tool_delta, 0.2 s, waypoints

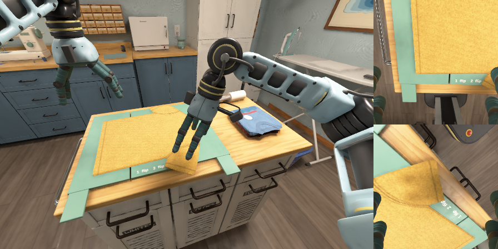R 15 282 309, -28 96 -9, -39 -19 -90, 112, tips 19 -66 131, 19 66 131, -19 66 131, -19 -66 131. L -253 174 368, 0 100 0, 95 0 30, 112, tips 19 66 131, 19 -66 131, -19 -66 131, -19 66 131. Base. Camera 1253, 0 60 80, 100 0 0

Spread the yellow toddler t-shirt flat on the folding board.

R486515518519524489500i500500500r500500500 L500500500500500500500 B500500500
